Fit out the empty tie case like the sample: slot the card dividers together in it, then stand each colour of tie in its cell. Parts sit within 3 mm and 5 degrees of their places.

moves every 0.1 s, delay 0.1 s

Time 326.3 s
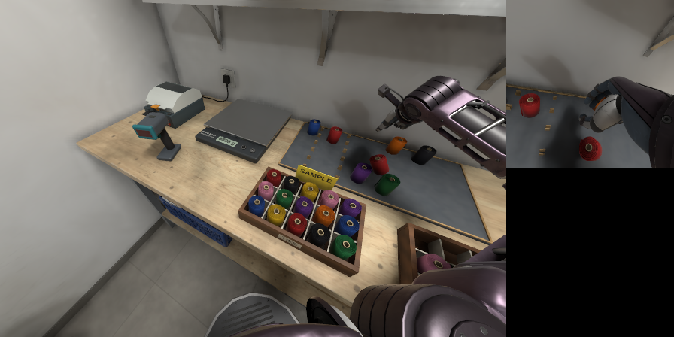C548 R601575363490593535580487558018t514527602i519557604m505557603r492535547l482535543e610552271

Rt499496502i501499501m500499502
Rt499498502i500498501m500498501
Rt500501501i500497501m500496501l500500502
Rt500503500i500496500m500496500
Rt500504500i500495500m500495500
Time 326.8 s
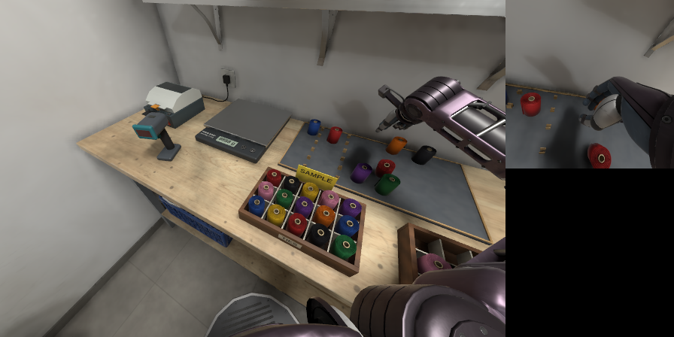C548 R601575363489593535580488558014t513527604i520554605m505553605r492534555l482532550e610552271

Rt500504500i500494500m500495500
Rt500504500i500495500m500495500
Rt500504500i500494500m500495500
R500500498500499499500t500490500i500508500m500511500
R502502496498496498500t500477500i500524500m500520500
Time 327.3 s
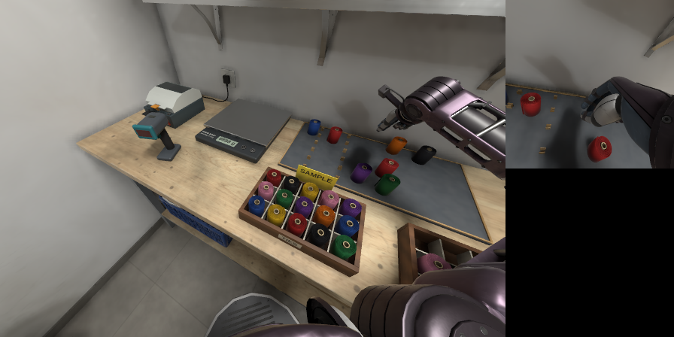C548 R601575363489593535580488558001t513532604i520546606m506545605r492534555l482533550e610552271

R505505493496492498500t500476500i500522500m500524500
R508508490494487496500i500517499m500516500
R511510487493484494500
R511511486493484494500t500497500
R511511486494484494500
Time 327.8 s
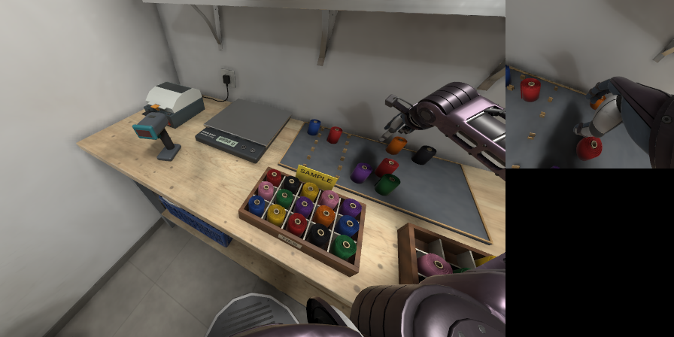C548 R605579359490596525567488573051t513508605i520571605m506571606r492534555l482533550e611553266

R511511486494483493500
R511511486494483492500
R510511486495484492500
R509511488496486493500
R507512490497488494500
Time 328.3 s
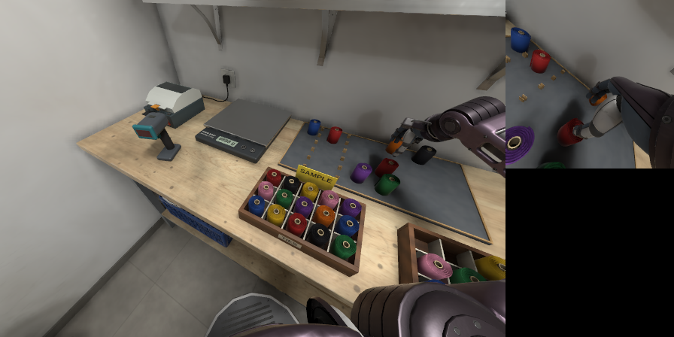C548 R612585351497599512540490591054t513506605i520572605m506572606r492534555l482533550e613553258

R504511494498492496500
R501509497
R499507499499499499500
R499505500
R499503500500500500500
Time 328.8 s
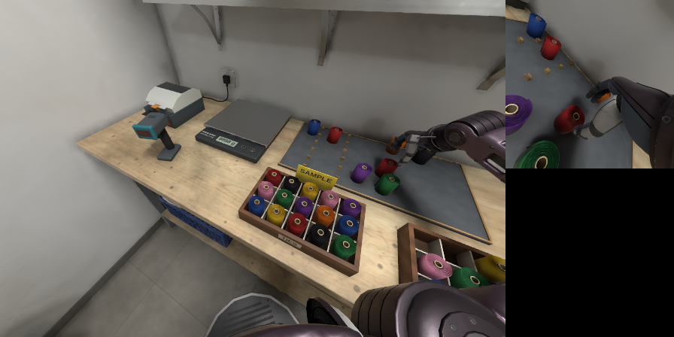C548 R614591348502600508528491596054t513506605i520572605m506572606r492534555l482533550e614554255

R499502500
hold
hold
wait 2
R498499501
hold
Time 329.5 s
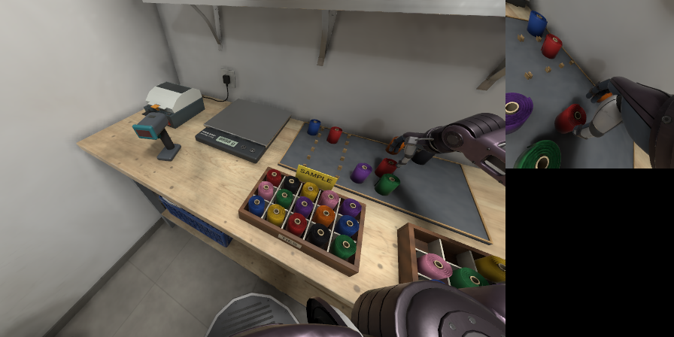C548 R614592348502600508528491596054t513506605i520572605m506572606r492534555l482533550e614554255

R498500501
hold
hold
R499508499
R499516499
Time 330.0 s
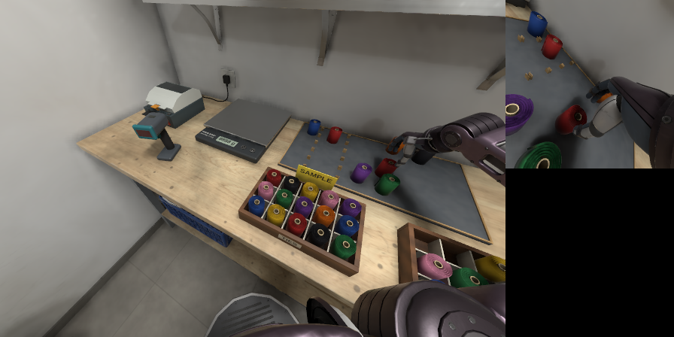C548 R614592348502600509528491596054t513506605i520572605m506572606r492534555l482533550e614554255

R499519499
R498517499
R498510499
hold
R499500500
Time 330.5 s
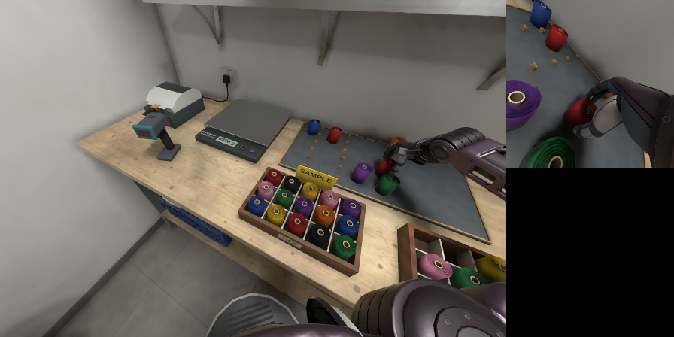C548 R614600348502600508528491596054t513506605i520572605m506572606r492534555l482533550e614554255

hold
Rt500505500i499494500m500495500
hold
Rt500505500i500495500m500495500
Rt500504500i500495500m500494500
Rt500499500i500495500m500494500
Rt500501500i500499500m500499499
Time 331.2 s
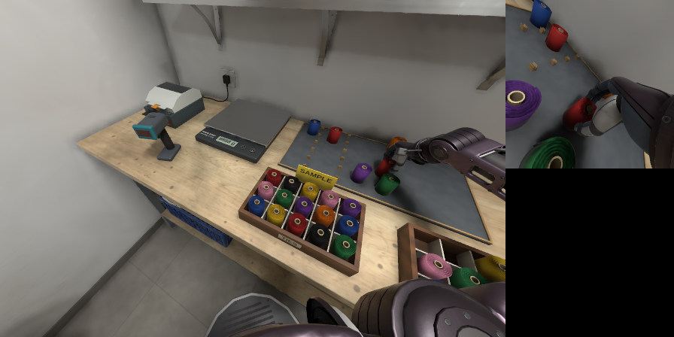C548 R614600348502600508528491596043t513510605i520566605m506566606r492534555l482533550e614554255

Rt500508499i500499500m500498499r500500499l500500499
Rt501516498i500497499m500496498r500500497l500500498
Rt501517497i499494499m499493498l501500498
Rt501515498i499493499r500500498l501500498
Rt501515498i499491499m500491498r500500498l501500498
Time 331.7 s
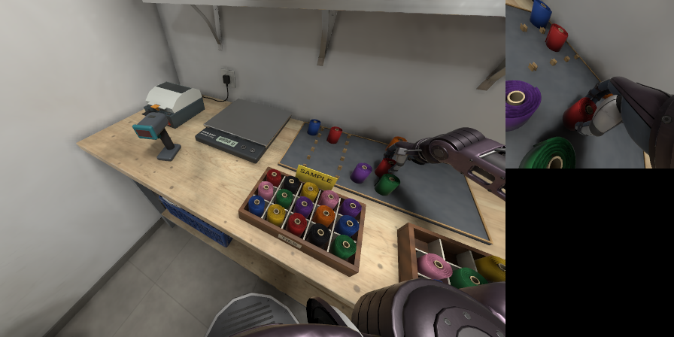C548 R614600348502600508528491596041t513512604i520565605m505565605r492534553l482533548e614554255

Rr500500498l500500498
R499498500r500500498l500500498
R499491500e499503500
R499481500t500516497i499493499r500500498l500501498e500503500
R499471500e500501501
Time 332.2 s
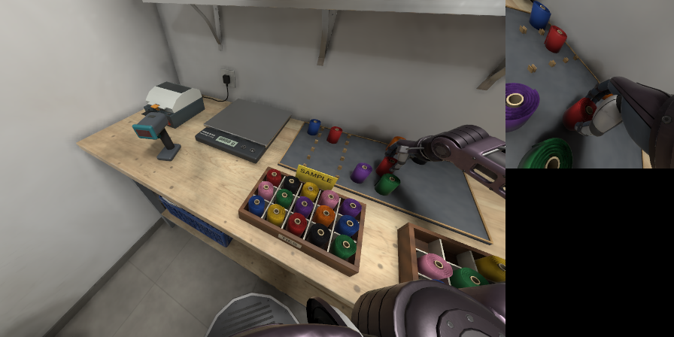C548 R614597348502600508528491596040t513512604i520564605m505564605r492534550l482533545e614554255

R498464500
R498462500r500501499l500501499
R499463500
R499470500
R499479500r499501499l500501499
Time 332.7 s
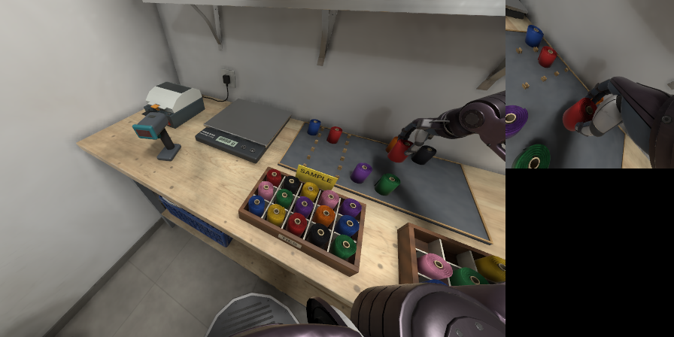C548 R614579348502600508528491596040t512512604i520564605m505565605r492535548l482534543e613553256

R499489500
hold
hold
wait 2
B499499499
B495493490
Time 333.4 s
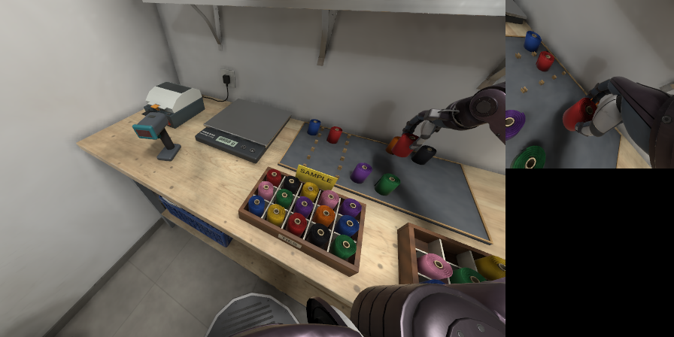C548 R614575348502600508528491596040t512512604i520564605m505565605r491536547l482535543e613553258

R499499499 B486482473
B476471456
B469464444
B468462441
B471465446
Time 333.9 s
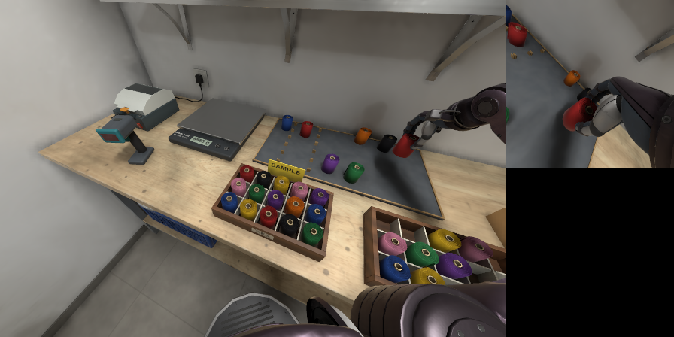C548 R615575347503600508528492596040t512512604i520564605m505565605r491536547l482535543e618553253

B478473459
Rt502516498 B487484475
hold
hold
hold
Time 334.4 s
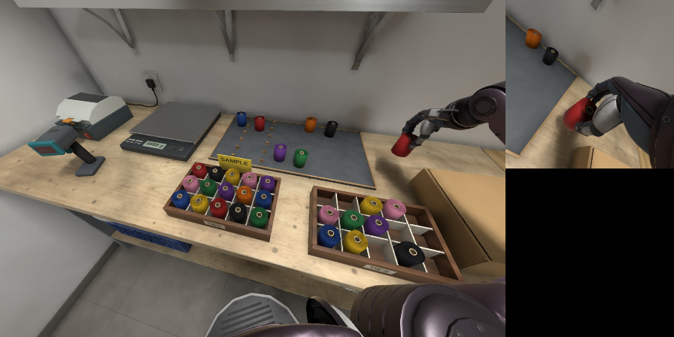C548 R613575348502600509528491596040t513512604i520564605m505564605r491536547l482535543e612553259

hold
hold
hold
hold
hold
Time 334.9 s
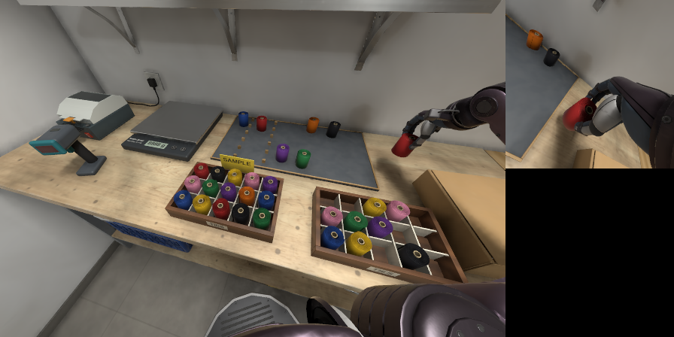C548 R614575348502600508528491596040t513512605i520564605m505564605r491536547l482535543e613553258

R493500497500496500500
R487500493500492500500
R481501489500488500500
R475501487500485500500
R472501485500483500500t500516498m500493499
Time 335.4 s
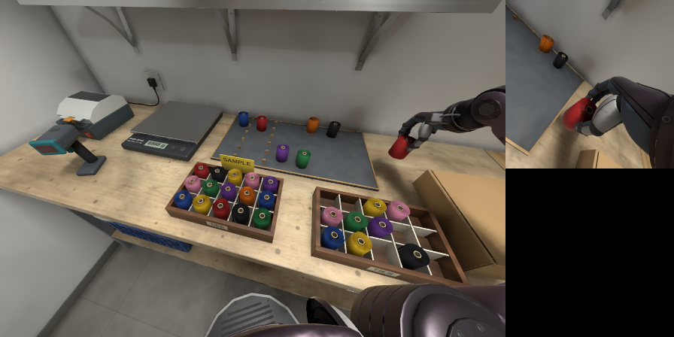C548 R609575345501600509518491598040t513512605i520564605m505564605r491536547l482535543e613553255

R472501485500482500500
R472501485500482500500
R472501485500482500500
R472501485500482500500
R471502485499482501500e500504495
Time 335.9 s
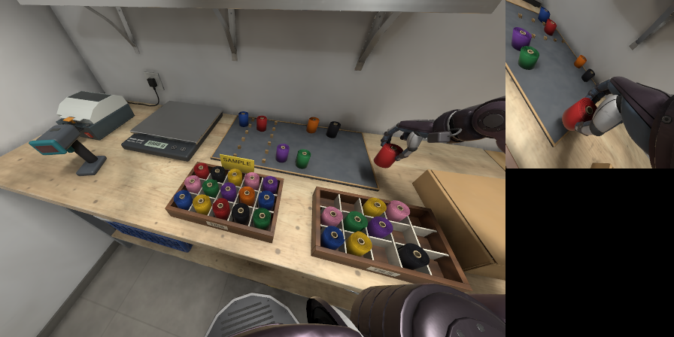C548 R595576337499600509485491598040t513512605i520564605m505565606r491536547l482535543e614554248

R471502485499481501500e500505496
R472501486500482500500e500505497
R472501486500482500500
R471502485499482500500
R472502485499482500500
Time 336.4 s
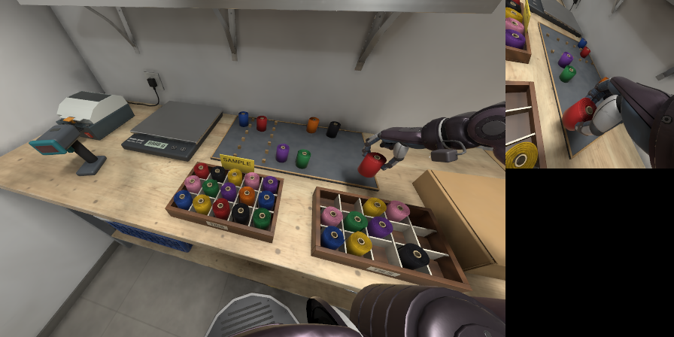C548 R580577329496600508453491588040t513512605i520564605m505565606r491536547l482535543e614556247

R471502485500482500500
R472501485500482500500
R472501486500482501500
R472502486500482501500
R473503486499483500500
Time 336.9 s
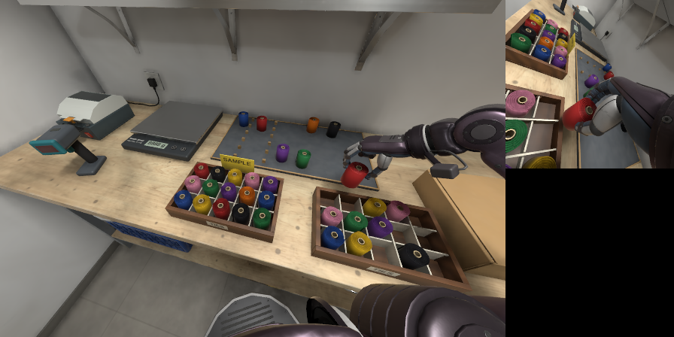C548 R565578321494600506426491567040t513512605i520564605m505565606r491536547l482535543e614556248

R478504489499487500500
R485506493500491500500
R492507496500495500500
R497507498e500504498
R499506500
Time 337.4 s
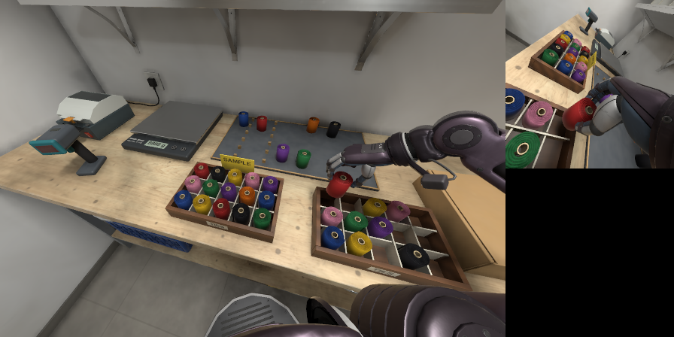C548 R555581316493600505413491549040t513512605i520564605m505565606r491536547l482535543e614555251

R499504500500500500500
hold
hold
hold
R499507500501500500500
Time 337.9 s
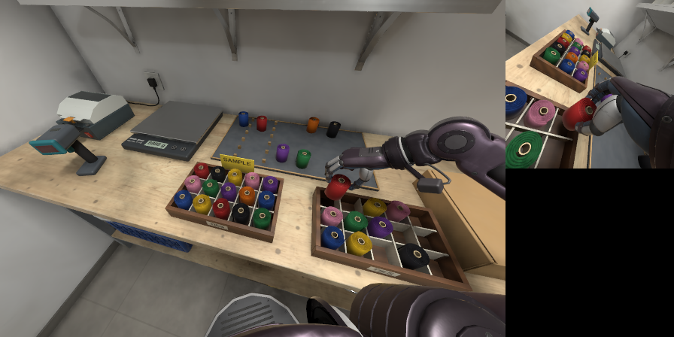C548 R555583316492600504413491549040t513512605i520564605m505565606r491536547l482535543e614556250

R499515500
R499522500501500499500
R499526500
R499525500
R499520500
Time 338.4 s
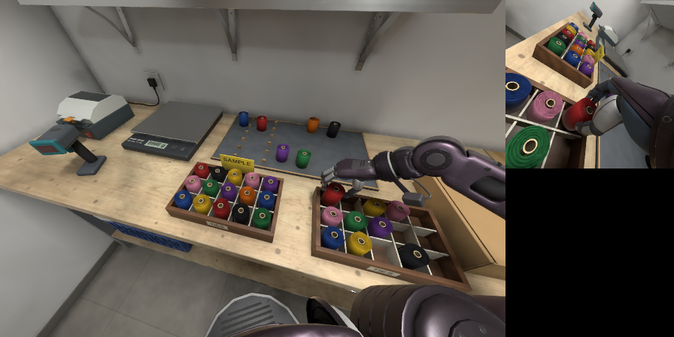C548 R555594316493600506413491549040t513512605i520564605m505565606r491536547l482535543e614556248

R499514500
R499509500
R499506500
R499504500
hold
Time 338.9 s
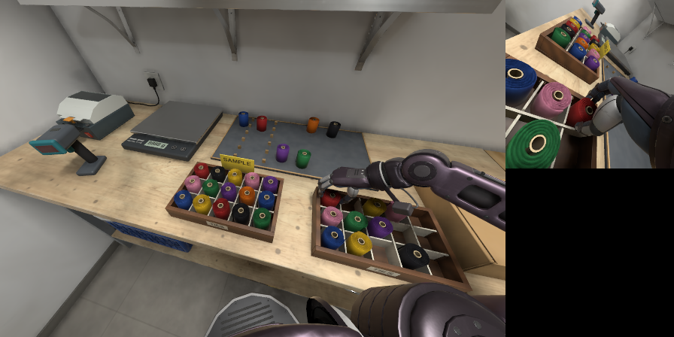C548 R555600316493600506413491549040t513512605i520564605m505565606r491536547l482535543e614556248

hold
Rt501512498i499494499m500494498
R499500500500499500500t500504500i500498500m500498500
R499499500t500499500i500501500m500501500
R499497500t500497500i500503500m500503500
R499489500t500495500i500505500m500505500
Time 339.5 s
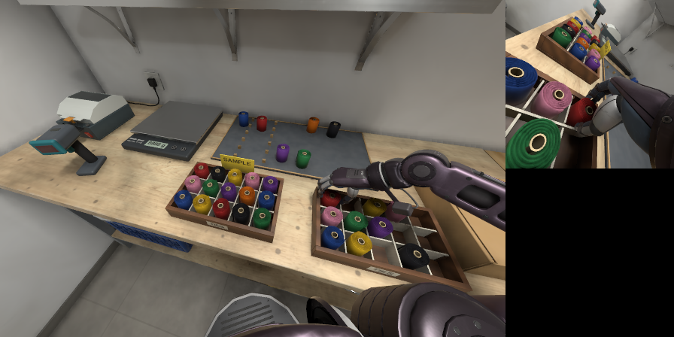C548 R555600316493600506413491548042t512511605i520565605m505566606r491536547l482535543e614556248

R499480501500502500500t500494500i500507500m500507500r500500501l500499503e500503499
R502473509499505501500t500497500i500505500m500505500r500499505e500501505
R505472519498509501500i500502500l501498505e499498514
R508482528497513502500t500501500r500499502l500500503e499497517
R511493534497516503500r500500502l500500502e498497518
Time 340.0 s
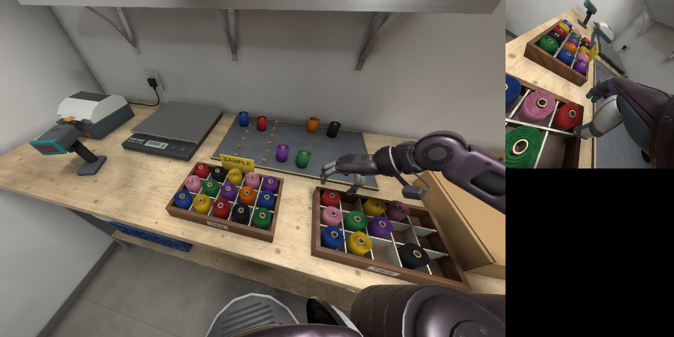C548 R557589320492600505417491555055t513505605i520572605m505573606r491535551l482534546e614556251

R513498537497517503500m500499500l500500501
R513500538497517503500r500500502l500500501
R512501537498517503500r500500502
R512500538498518503500l501500501
R513499537499518503500
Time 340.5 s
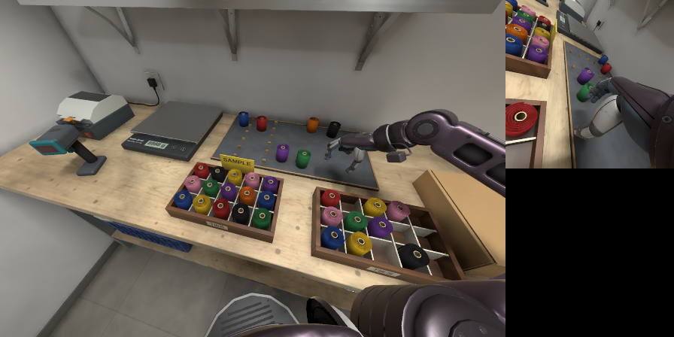C548 R564588339487599502438490578054t512506605i520572605m505572606r491534554l481534549e612554262

R513500537499518503500r500499501
R513500537499518504500l500499501
R513500538499517504500
R513501538500517503500
R513501537500518503500
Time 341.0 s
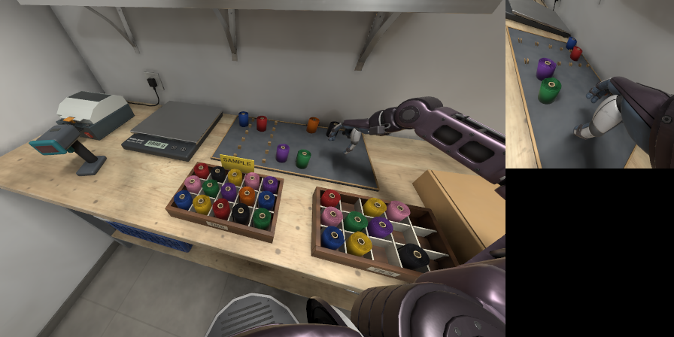C548 R571587360480598504467490594054t512506605i520572605m505572606r491533555l482533550e609552274

R513500536500518504500
R513500536500518504500
R513500537501518504500
R513500537502518504500
R513500536502518503500e481495525
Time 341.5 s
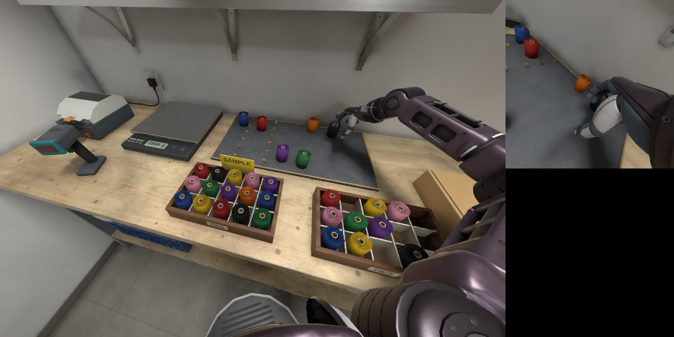C548 R578587380475596510501490599054t512506605i520572605m505572606r491533555l482533550e602552286

R513500536501518503500
R513500536502517503500
R512502533502516503500
R510504527502514502500
R507505519502510501500
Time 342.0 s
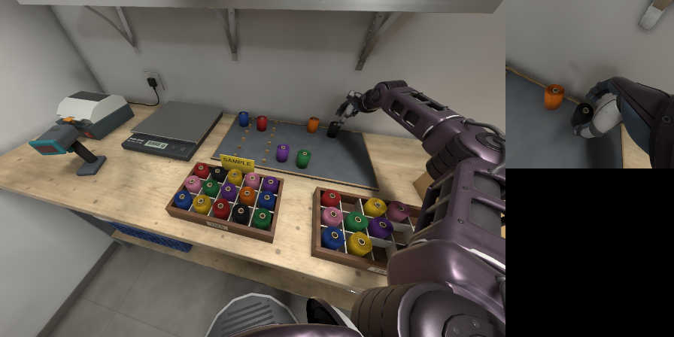C548 R585588398473594519530489595054t512506605i520572605m505572606r491533555l482533550e591551301

R503506509501505500500
R501507502501502500500
R500505499
R499503498
hold
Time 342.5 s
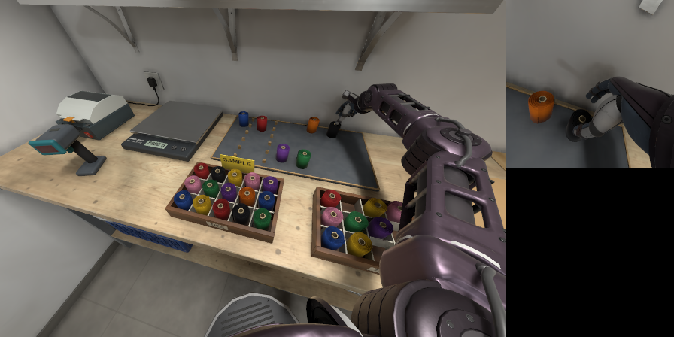C548 R588591405473593525541488590054t512506605i520572605m505572606r491533555l482533550e585553306

R499500499
hold
hold
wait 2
R499499497
hold
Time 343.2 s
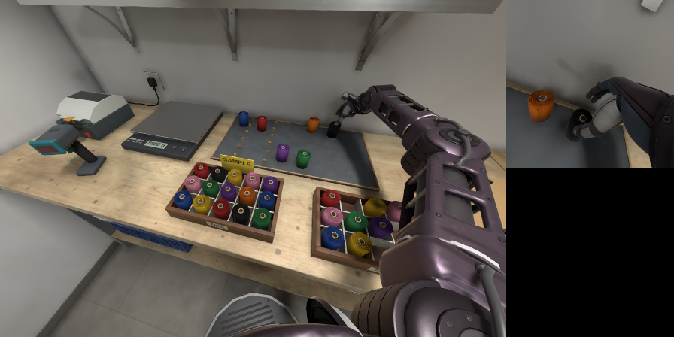C548 R588592405473593525541488590054t512506605i520572605m505572606r491533555l482533550e585553306

R499498497
hold
hold
R499499499
R500504500
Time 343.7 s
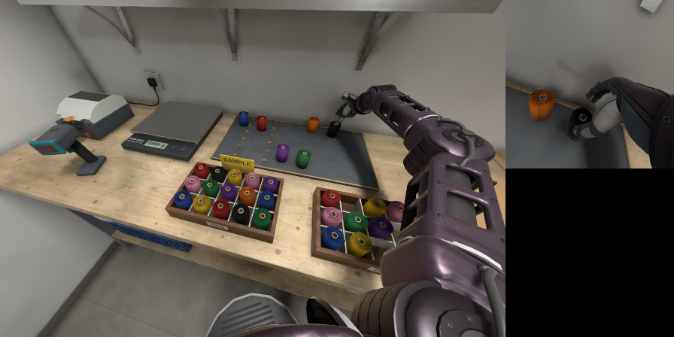C548 R588592405473593525541488590054t512506605i520572605m505572606r491533555l482533550e586553305

R500512501
R500517501
R499518500
R499514498
hold
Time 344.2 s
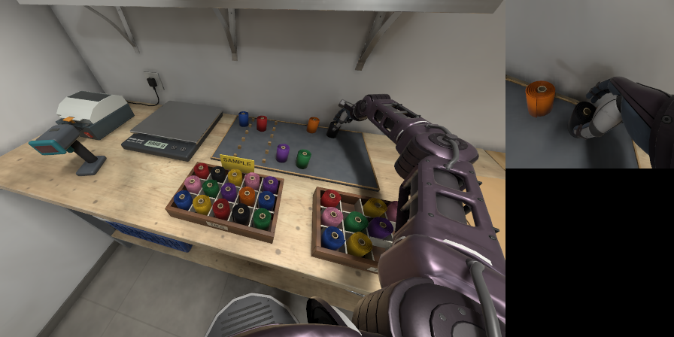C548 R588599406473593525541488590054t512506605i520572605m505572606r491533555l482533550e584556306

hold
hold
Rt500504500i500495500m500495500
hold
Rt500504500i500495500m500495500
R499499499t500504500i500495500m500494500
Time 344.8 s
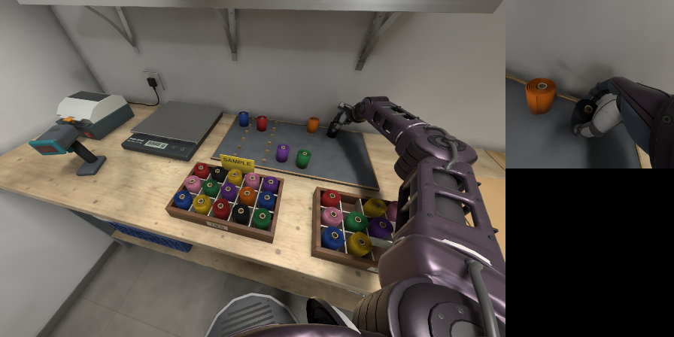C548 R588600405473593525541488590047t513509605i520569605m505568606r491533555l482533550e584557306

Rt500504500i500495500m500494500
Rt500499500i500495500m500499500
Rt500503500i500499500m500498499
Rt500510499i499497499m500495498r500501499l501500499
Rt501516498i499495499m500493498r500500497l501500498
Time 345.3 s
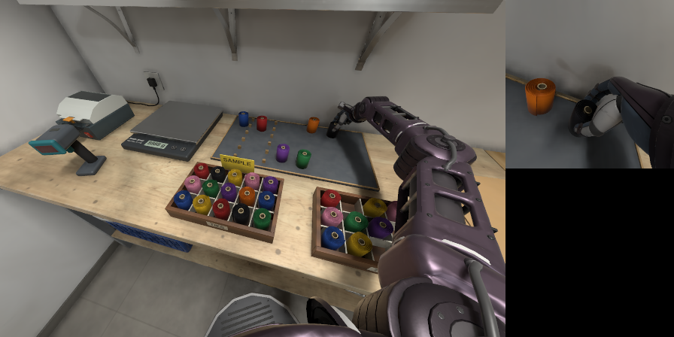C548 R588600406473593525541488590042t513509605i520564605m505565606r491533555l482533550e584557307

Rt501517498i499494499m500492498
Rt501517497i499492499m500491498l501500498
Rr500500498l501500498
Rr500500498
Rr500500498l500500498
R499493498
R499482498r500500498l500500498
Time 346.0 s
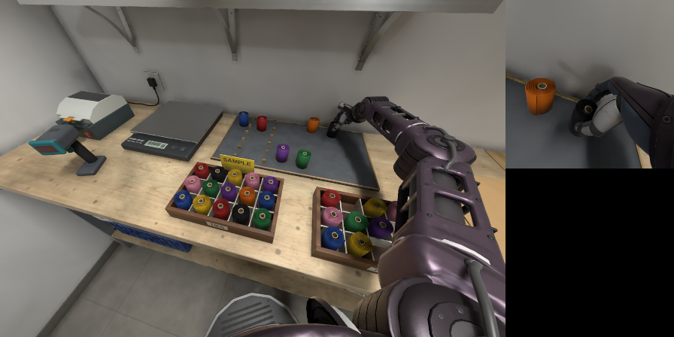C548 R588600406473593525541488590040t513511604i520564605m506564605r492533551l483533546e584557306

R499471498
R499461498
R497460490500497499500t500516498i500493499r500501498l500501499
R494466475500493500500
R493477460500489500500e536491464
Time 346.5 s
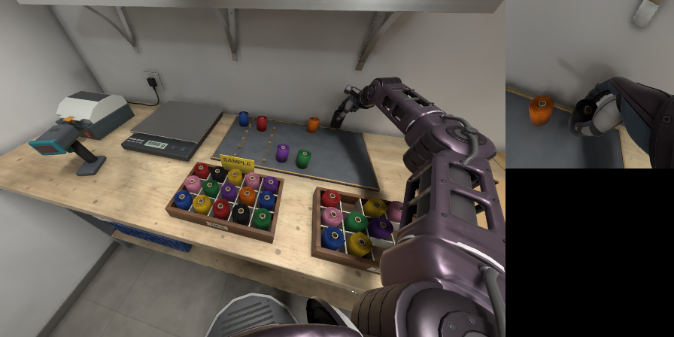C548 R588585404473593524540488591040t513511604i520563605m506564605r492533549l482533544e586550304

R491489451500486500500
R489497447499484500500
R488500445499484500500
R488500446500484501500
R488500446500483501500
